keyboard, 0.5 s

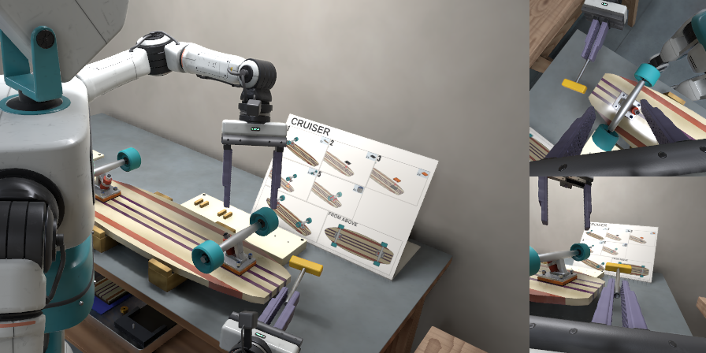R 101 646 795, 38 5 93, 92 5 -38, 13. L 15 535 955, 2 95 -32, -99 -1 -10, 85. Base. Camera 748, 4 44 90, 100 -8 0

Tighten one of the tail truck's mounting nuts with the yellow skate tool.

R> a6 r63 s18 i14 q12 l4 x12 L> d44 r39 s43 k20 e3 l1
